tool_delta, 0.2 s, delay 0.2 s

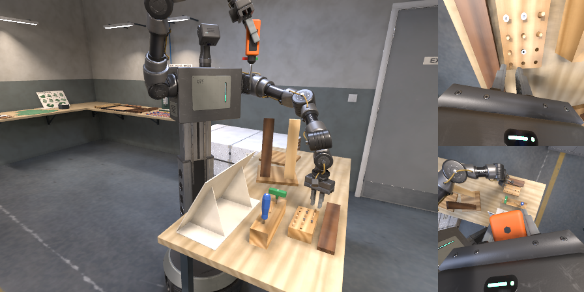R 118 -97 867, 43 90 -1, -2 0 -100, 42. L 425 548 918, 0 100 0, -67 0 74, 21. Base. Camera 636, 0 30 95, 100 -1 0

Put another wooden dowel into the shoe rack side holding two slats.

R500499499500500500490 L499501507500500500500 B500500500
